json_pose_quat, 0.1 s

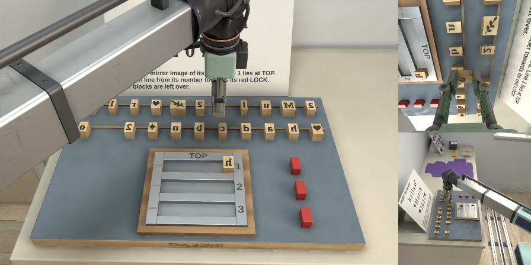R 564 658 97, 0 0 -100, -2 100 0, 27. Camera 551 103 584, -3 70 -72, 100 4 -1
{"arm": {"position": [0.564, 0.658, 0.097], "rotation": [0.001, 0.009, -1.000, -0.002], "gripper": 0.027}}

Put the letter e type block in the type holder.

{"arm": {"position": [0.555, 0.582, 0.096], "rotation": [0.001, 0.009, -1.000, 0.000], "gripper": 0.018}}
